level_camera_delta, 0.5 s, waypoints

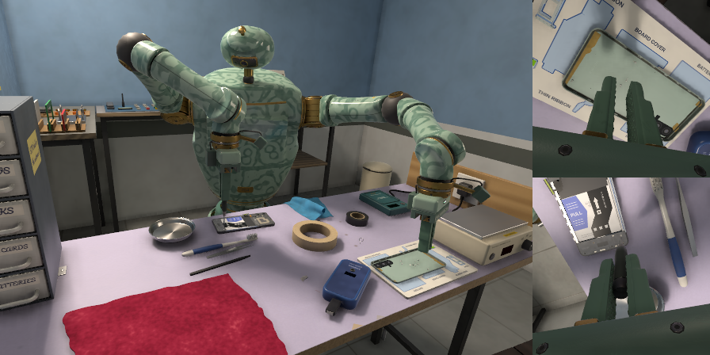R -87 313 731, -1 100 -1, 34 -1 -94, 11. L 372 366 619, 3 99 -10, -67 -6 -74, 12. Base. Camera 419, 2 34 94, 100 -5 0

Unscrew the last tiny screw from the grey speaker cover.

R500500500499597499489 L500500500 B500500500
